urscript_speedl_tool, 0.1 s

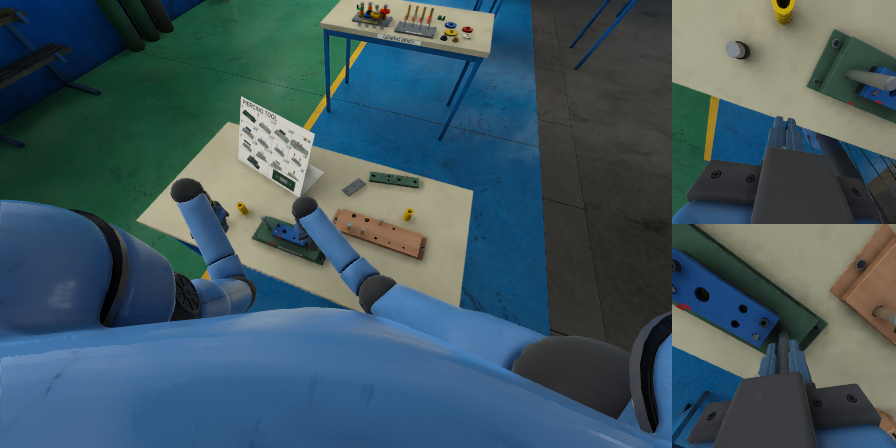R -93 787 359, 0 100 2, 91 0 41, 17. L -415 729 376, 0 100 0, 98 0 -18, 5. Base. Camera 876, 0 88 47, 100 0 0

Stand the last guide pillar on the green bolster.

speedl(in_tool([0.009, 0.004, 0.024, 0.00, 0.00, 0.00]), a=5) # right
rq_move(232) # right
speedl(in_tool([0.000, 0.000, 0.000, 0.00, 0.00, 0.00]), a=5) # left
rq_move(235) # left
set_base([0.000, 0.000, 0.00])
